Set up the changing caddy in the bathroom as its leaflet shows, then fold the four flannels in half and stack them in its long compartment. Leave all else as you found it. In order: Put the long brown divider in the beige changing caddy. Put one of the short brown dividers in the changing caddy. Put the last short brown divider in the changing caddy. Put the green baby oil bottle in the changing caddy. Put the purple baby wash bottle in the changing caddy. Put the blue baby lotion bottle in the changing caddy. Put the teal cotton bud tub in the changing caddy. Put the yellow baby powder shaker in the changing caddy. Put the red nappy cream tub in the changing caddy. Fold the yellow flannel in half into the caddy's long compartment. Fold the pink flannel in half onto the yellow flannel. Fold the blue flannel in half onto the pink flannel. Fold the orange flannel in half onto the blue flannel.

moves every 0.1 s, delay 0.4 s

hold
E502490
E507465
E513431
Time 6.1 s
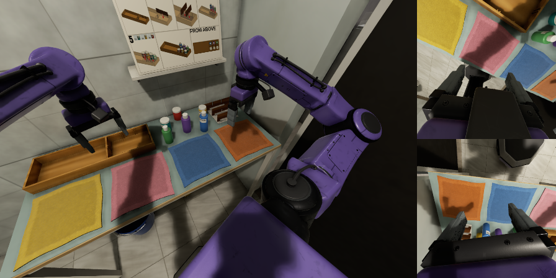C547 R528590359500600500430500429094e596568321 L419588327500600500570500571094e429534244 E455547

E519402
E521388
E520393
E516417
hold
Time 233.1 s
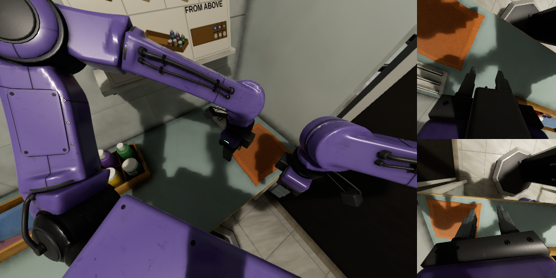C554 R551606283500600500436500423046e616535233 L518606311500600500436500423045e440520307 E522554

hold
R503503506500501500500 L504503507500501500500
R506506513500503500500 L509506516500503500500
R510511522500505500500 L516511527500505500500
R513514529500507500500 L520514536500507500500
R515516532500507500500 L523516540500507500500
R515516533500507500500e499510517 L523516541500508500500
R516515533501507500500e499512517 L523516540501507500500
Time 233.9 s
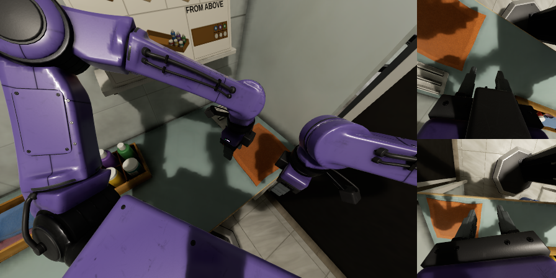C554 R552607287500600500434500425046e616536236 L520607314500600500434500425045e443522310 E522554

R515515533501508500500e498511517 L523516540501508499500
R515516533501508500500e496510517 L523516540501507499500
R514517532501508500500e495510517 L523516540501507499500
R514518531500507500500e495510517 L522518539501507500500
R513519530501507500500e495511517 L522520537501507500500
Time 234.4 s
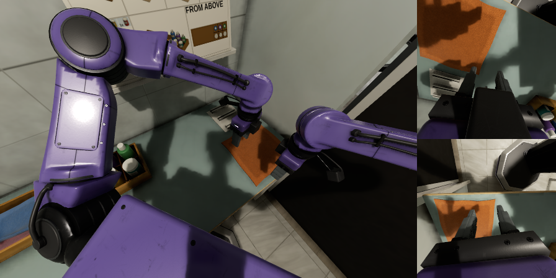C554 R559614301500600499426499433046e615540243 L531614332499600499426499433045e455532317 E522554

R512523527501506500500e495513517 L520524533501507500500
R510528522501506500500e496515516 L517528528501506499500
R508531517500505500500e496515515 L513530522501505499500
R505531513e497515513 L510531517501503499500
R502529508501502500500e498515511 L506530510
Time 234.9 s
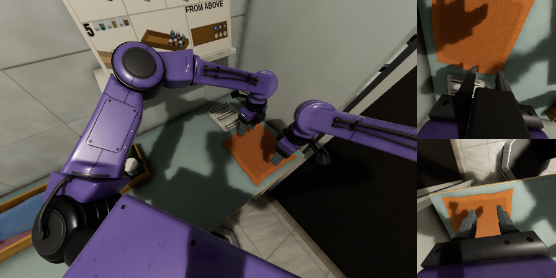C554 R565623316500600500418499442046e612545252 L541623350499600499418499442045e467546321 E522554

R501527503e500514507 L503528505500501500500
R500524500e500513506 L501524501
R500521500 L500521500
R500516500 L500516500501500499500
R500513500 L500513500
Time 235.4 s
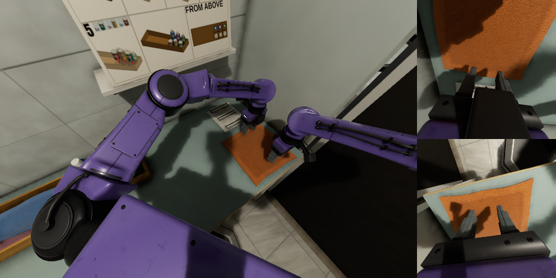C554 R568637323500600500415499447046e611552257 L546637359500600500415500447045e474559322 E522554

R500510499 L500510499
R500508499 L500507500
R500505500 L500505500
R500503500 L500503500
L500502500
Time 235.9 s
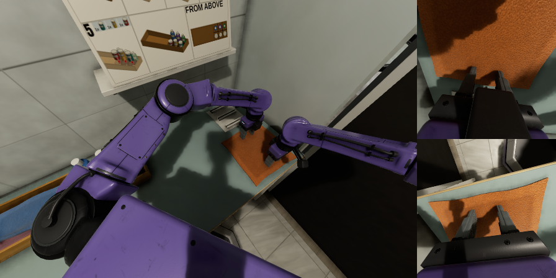C554 R568645323499600500415500448046e611556259 L546645359500600500415500448045e475563323 E522554

hold
hold
hold
R500501500500500500492 L500501500500500500493
hold
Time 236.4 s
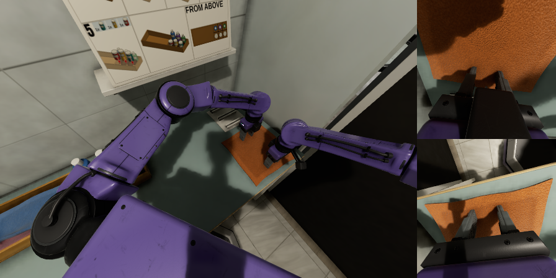C554 R569647323500600500415500448046e611556260 L546647359500600500415500448045e476564323 E522554

hold
hold
R500501500499500500492 L500501500500500500492
hold
hold
hold
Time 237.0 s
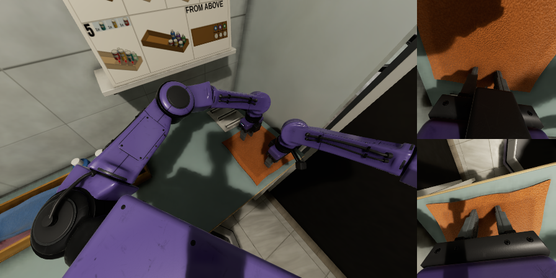C554 R569647323500600500415500448039e611556260 L546647359500600500415500448039e476563323 E522554

R500501500500500500492 L500501500500500500492
hold
R500501500500500500492 L500501500500500500492
hold
R500501500500500500493 L500501500500500500493
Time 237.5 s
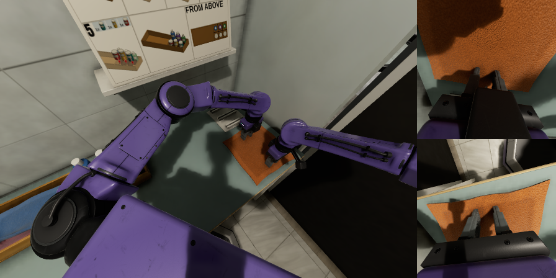C554 R569647323500600500415500448023e611556260 L546647359500600500415500448023e476563323 E522554

hold
R500501500500500500495 L500502500499500500495
hold
hold
hold
